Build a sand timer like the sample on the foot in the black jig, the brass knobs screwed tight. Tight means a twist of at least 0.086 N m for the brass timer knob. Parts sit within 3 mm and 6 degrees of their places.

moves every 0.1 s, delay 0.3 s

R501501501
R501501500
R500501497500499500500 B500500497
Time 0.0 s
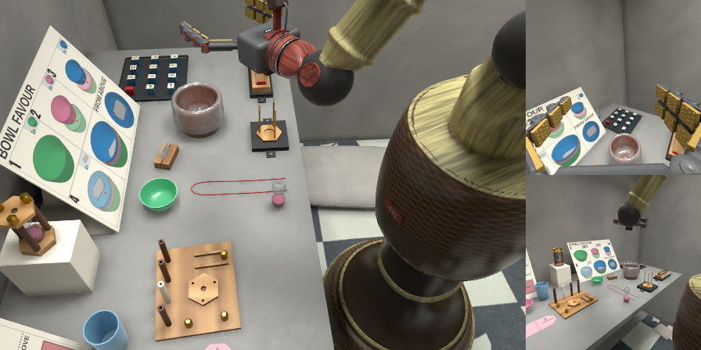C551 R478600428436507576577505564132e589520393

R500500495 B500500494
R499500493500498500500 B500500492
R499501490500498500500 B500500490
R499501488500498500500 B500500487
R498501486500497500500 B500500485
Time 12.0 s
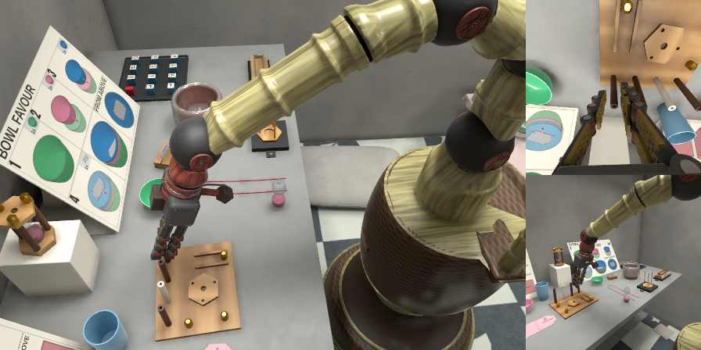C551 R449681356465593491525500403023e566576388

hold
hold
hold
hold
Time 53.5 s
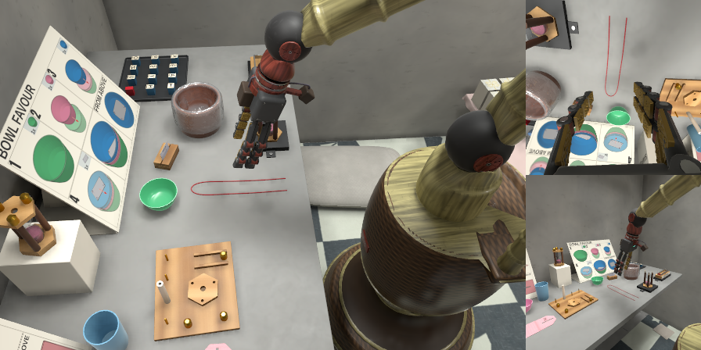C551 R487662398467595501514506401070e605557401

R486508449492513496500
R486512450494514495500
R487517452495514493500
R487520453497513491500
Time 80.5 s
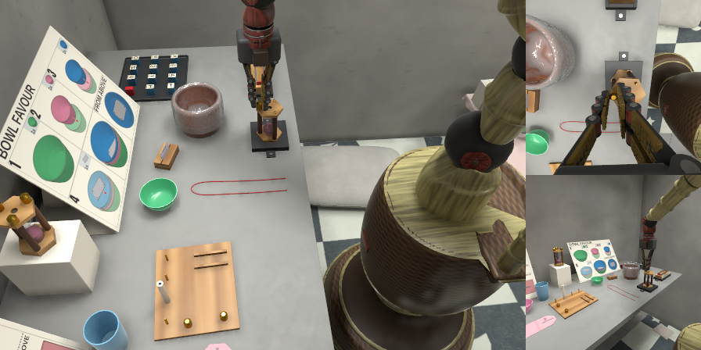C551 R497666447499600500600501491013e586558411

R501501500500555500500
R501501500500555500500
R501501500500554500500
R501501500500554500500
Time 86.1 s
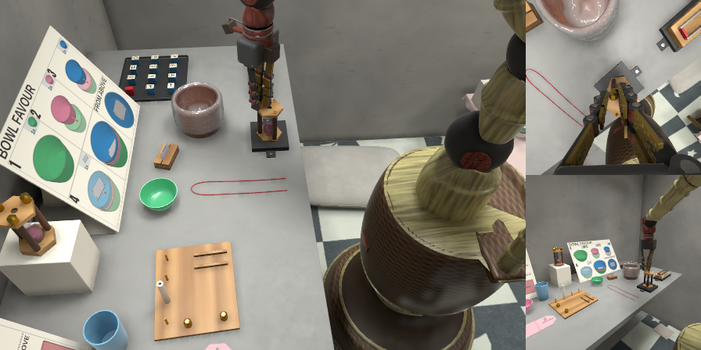C551 R497666447500600500557500582014e585557411

R501500500500500500495
hold
hold
hold
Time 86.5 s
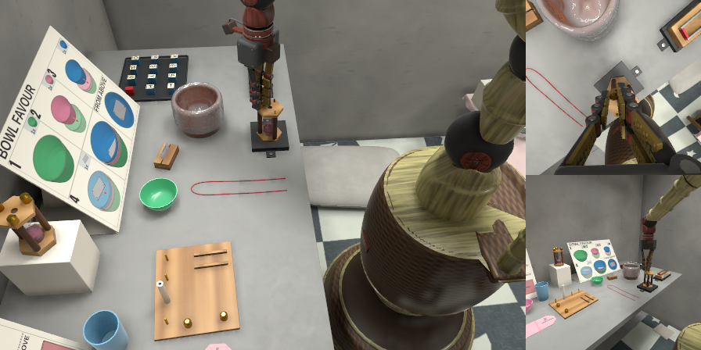C551 R497666447500600500557500582013e585558411

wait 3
R501500499500523500500
R501500499500546500500
R501500500500554500500
R501500500500554500500
R501500500500554500500
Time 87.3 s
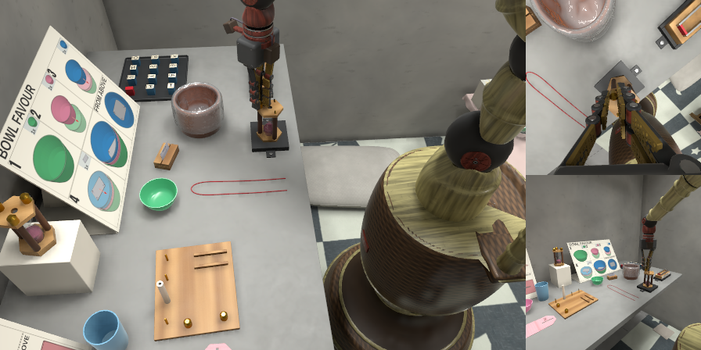C551 R497666447500600499575500566013e586558411

R501500500500554499500
R501500500500554499500
R501500500500554499500
R501500500500554500500
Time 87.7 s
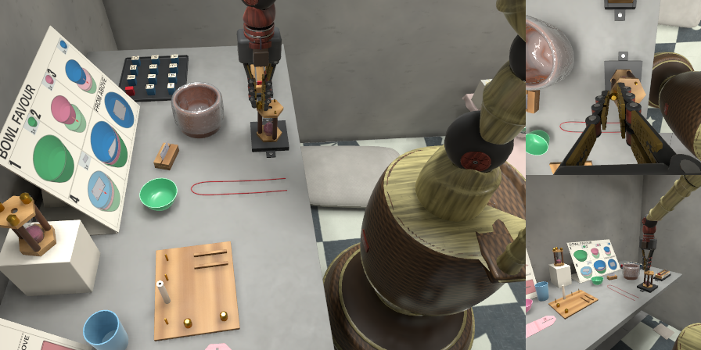C551 R497666447499600499600501490013e586558411

R501500500500554500500
R501500500500554500500
R501500499500554500500
R501500499500554500500
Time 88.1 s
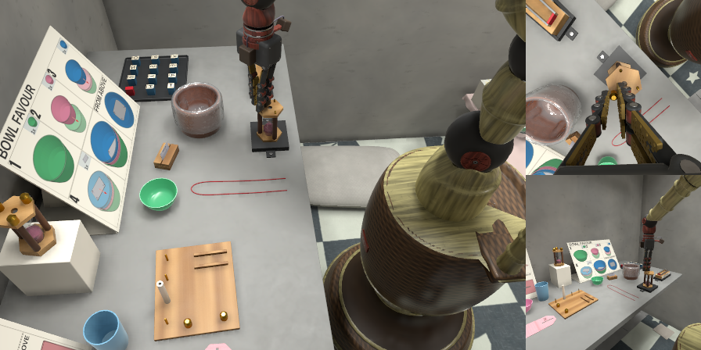C551 R497666447500600500561500420013e586557411

R501500500500554500500
R501500500500554500500
R501500500500554500500
R501500500500554500500
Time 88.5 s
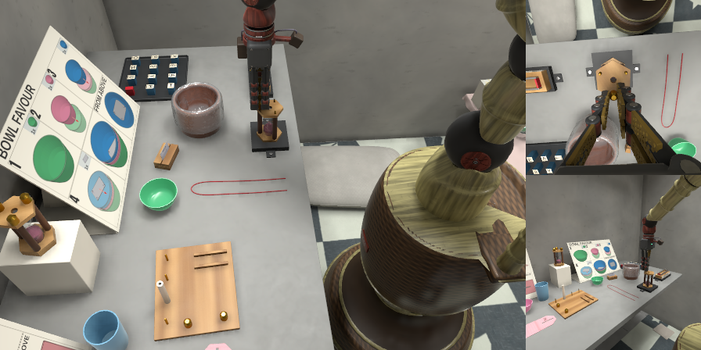C551 R497666447500600500483500401013e586557411

R501500500500554500500
R501500499500554500500
R501500499500554500500
R501500499500554500500
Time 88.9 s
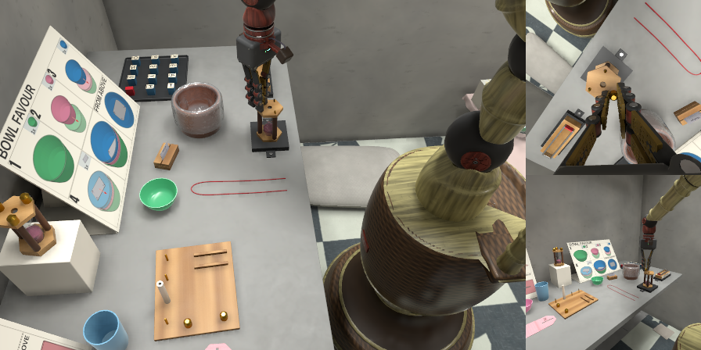C551 R497666447500600500416500445013e585557411

R501501500500554500500
R501501500500554500500
R501501500500554500500
R501501499500554500500
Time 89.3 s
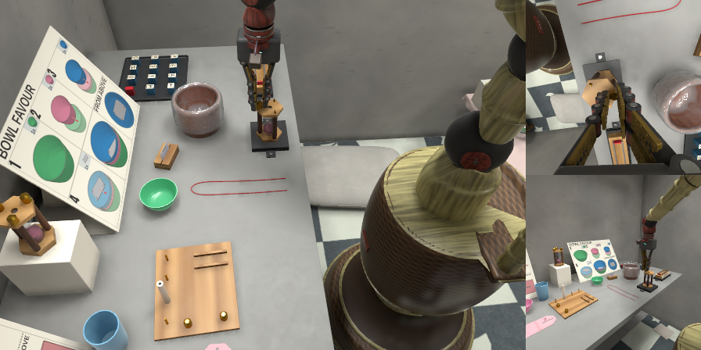C551 R497666447500600500403500524013e585557411

R501500499500554500500
R501500500500554499500
R501500500500552499510
R501500500500537500506
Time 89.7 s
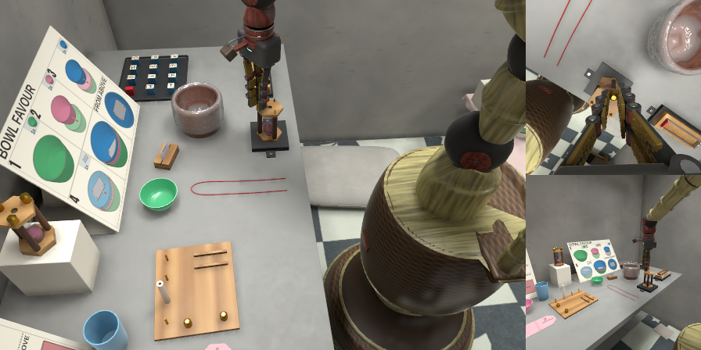C551 R497666447500600499443500582013e586557411

R501500499501517500500
R501500500501486500500
R501501500500459500500
R501501500500448500500
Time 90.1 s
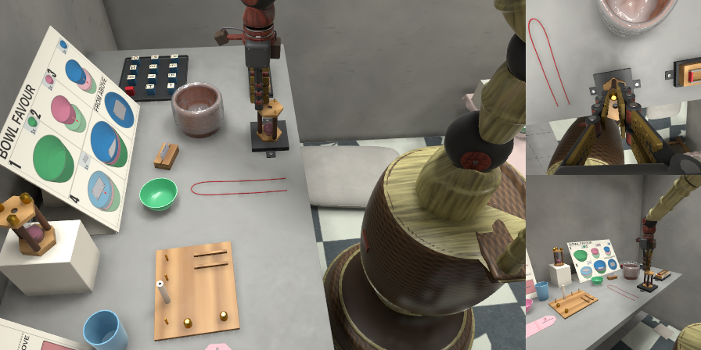C551 R497666447500600499511501599013e586557411

R501501499500446500500
R501500499500446500500
R501500500500446500500
R501501500500446501500
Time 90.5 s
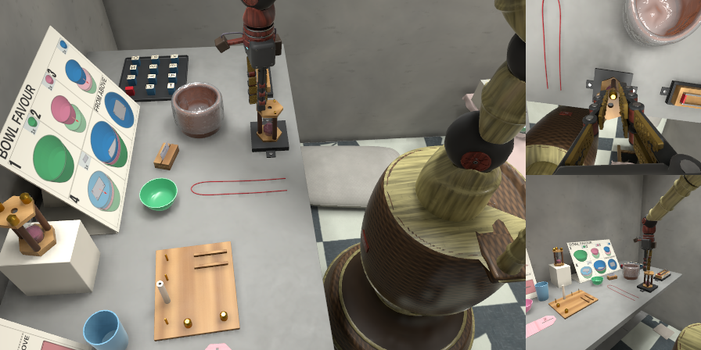C551 R497666447500600500456500590019e585557411

R501501500500446501500
R501500500500446500500
R501500500500446500500
R501501500500446500500
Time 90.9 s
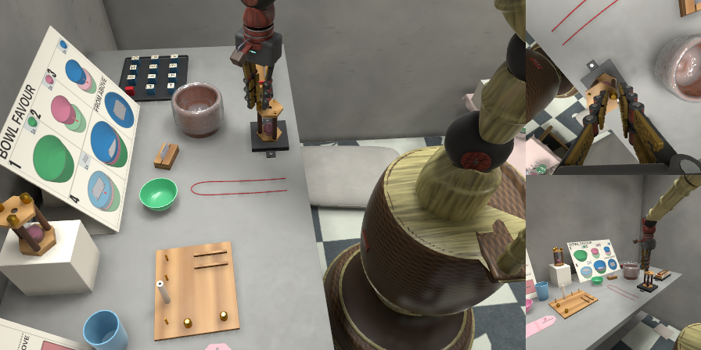C551 R497666447499600500404500529019e586557411

R501501500500446500500
R501500500500445500500
R501500500500445501500
R501501500500446501500
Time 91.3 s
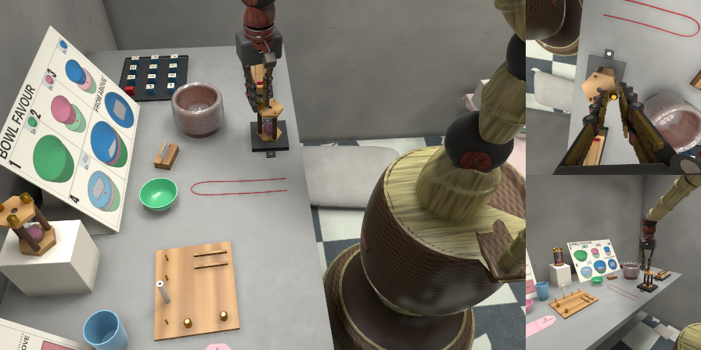C551 R497666447500600500409500459019e585557411

R501501500501446500500
R501501499501446500500
R500500499500446500500
R501500500500446500500
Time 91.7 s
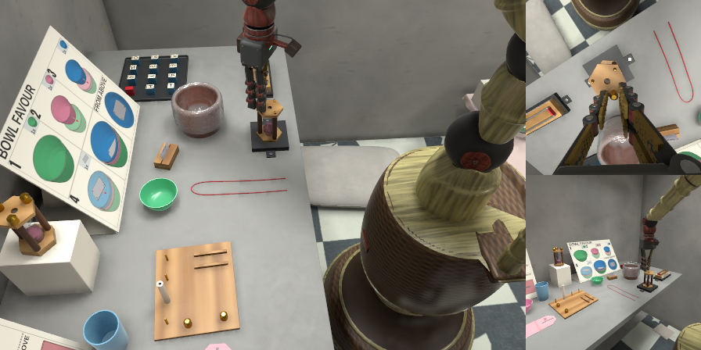C551 R497666447500600499469499405019e585557411

R501501500500446500500
R501501499500446501500
R500500499500446501500
R501500500500446500500
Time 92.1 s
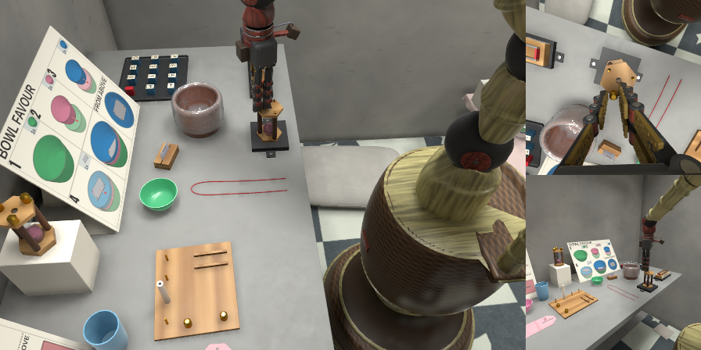C551 R497666447500600500557500418019e585557411

R501501500500446500500
R501501500500446501500
R501500499500446501500
R501500499501446500500
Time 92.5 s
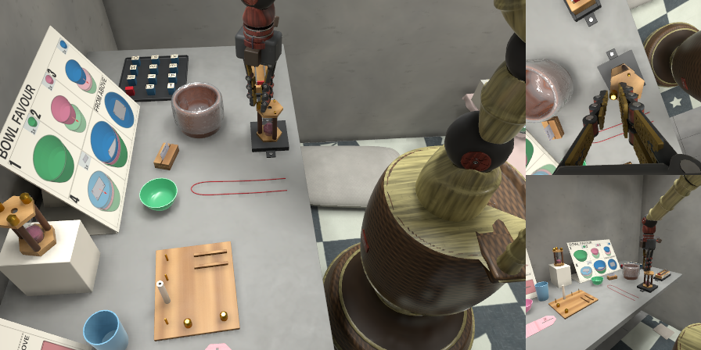C551 R497666447500600500599500486019e585557411

R501501499501449500490
R501501500500464500500
R501500500500480500500
R501500500500491501500
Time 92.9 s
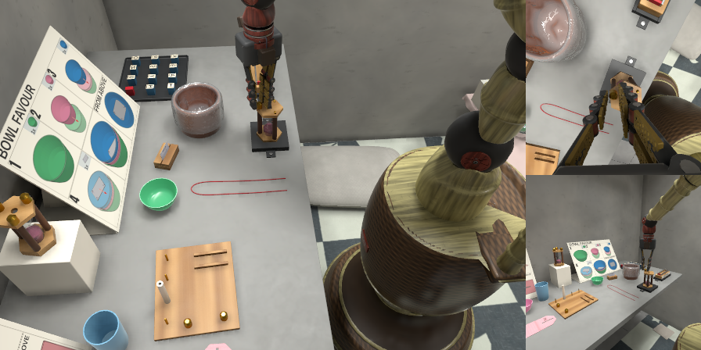C551 R497666447500600500583500555019e585557411

hold
Re502507499
hold
Re501505500
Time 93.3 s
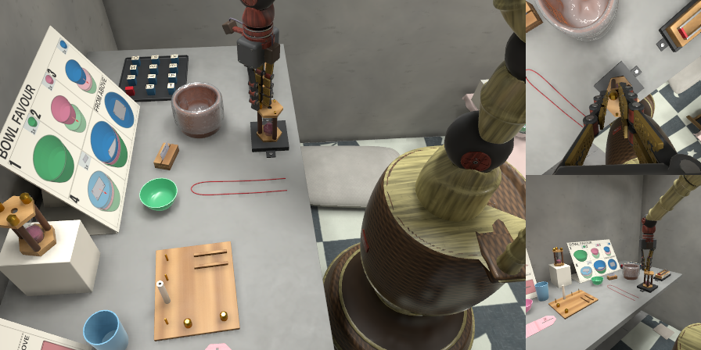C551 R497666447499600500557500582014e585556411

R501501500500500500496
R501501500500500500504
hold
hold
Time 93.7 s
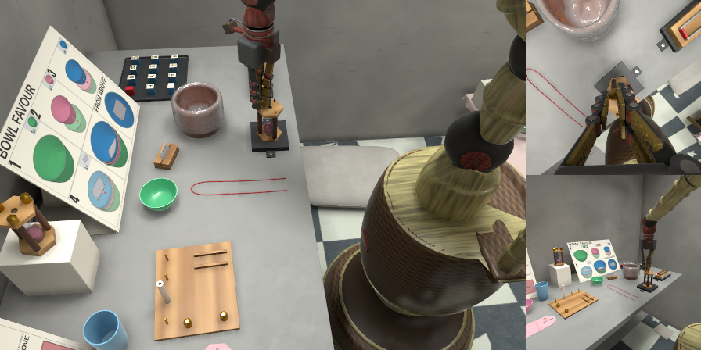C551 R497666447500600500557500582013e586558411

hold
hold
hold
hold
R502502500500523500500
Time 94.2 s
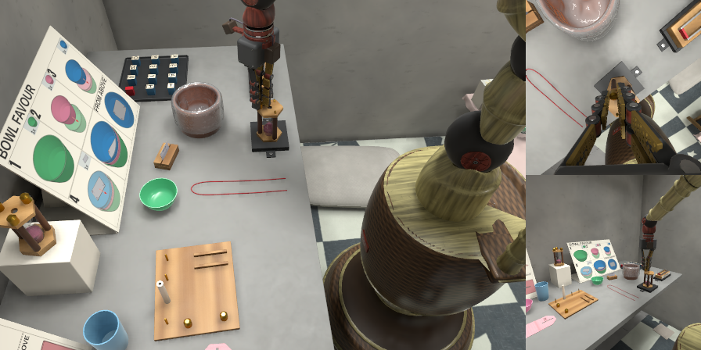C551 R497666447500600500557500582013e586558411

R501502500500546500500
R501502500500553500500
R501502500500554499500
R502501500500554499500
R502501500500554500500
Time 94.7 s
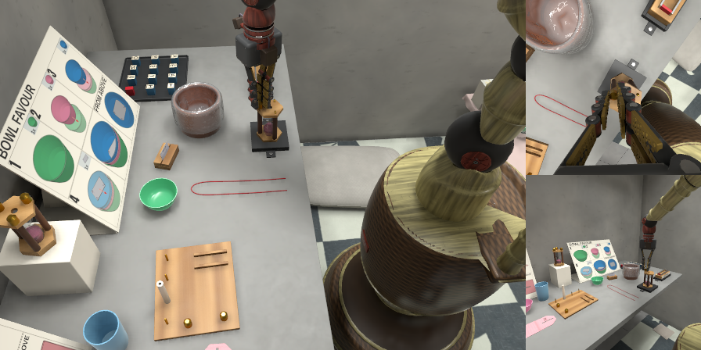C551 R497666447499600500591501541013e586558411

R502501500500554500500
R501502500500554500500
R501502500500554500500
R501502500500554500500
